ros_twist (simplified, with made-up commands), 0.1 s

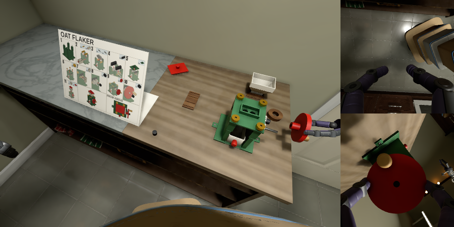R 302 -483 126, 31 89 -32, -65 45 62, 85, tips 0 -52 146, 0 50 147. L 270 332 256, 0 0 -100, -41 -91 0, 30, tips 0 24 146, 0 -23 146. Base. Camera 88 -11 571, 59 -7 -80, -13 -99 0

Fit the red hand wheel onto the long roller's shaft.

right_twist: {linear: {x: -0.087, y: 0.062, z: -0.055}, angular: {x: 0.57, y: 0.40, z: -0.05}}
right_gripper: {position: 0.070}
right_thumb: {thumb_x: 0.000, thumb_y: 0.000, thumb_z: 0.000}
right_index: {index_x: 0.000, index_y: 0.000, index_z: 0.000}
left_twist: {linear: {x: 0.000, y: 0.000, z: 0.000}, angular: {x: 0.00, y: 0.00, z: 0.00}}
left_gripper: {position: 0.030}
left_thumb: {thumb_x: 0.000, thumb_y: 0.000, thumb_z: 0.000}
left_index: {index_x: 0.000, index_y: 0.000, index_z: 0.000}
cmd_vel: {linear: {x: 0.000, y: 0.000}, angular: {z: 0.00}}
